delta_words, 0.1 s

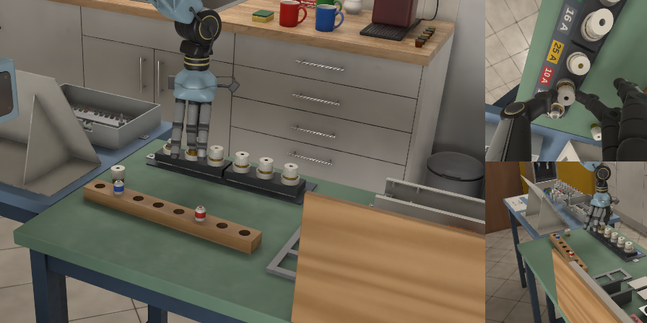R -81 661 1525, 0 100 -5, -8 -5 -100, 28, tips 0 -27 176, 30 94 176, 0 25 178, -30 105 172. Camera 742, 2 43 90, 100 -5 0

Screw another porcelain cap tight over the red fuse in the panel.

R right 3 up 2 cw 10 close 1t500499500i500500500m500498500r500497501
